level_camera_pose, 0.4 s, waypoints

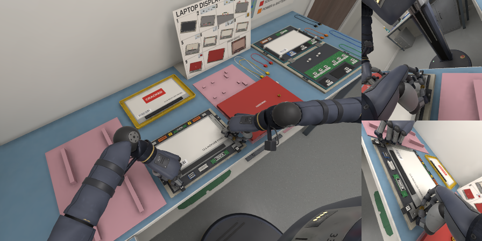R 165 634 356, -5 100 2, -92 -5 39, 4, tips 16 33 106, 19 58 108, 6 45 62, -10 42 56, -22 42 51. L -65 633 204, 5 100 -2, -94 6 34, 3, tips 18 -34 107, 22 -58 108, 6 -45 63, -10 -43 56, -22 -42 51. Base. Camera 634, -4 82 58, 100 5 0
R541658339495600502408495539004t500500500i500500500m500500500r500500500l500500500 L484658301505600498406506534003t500500500i500500500m500500500r500500500l500500500 B500500500

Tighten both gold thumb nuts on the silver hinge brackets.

R541658339495600499404495472007t500499500i499503500m500499505r500498503l501498503 L483658301506600503407506465006t500501499i499496500m500500506r500502505l501502505
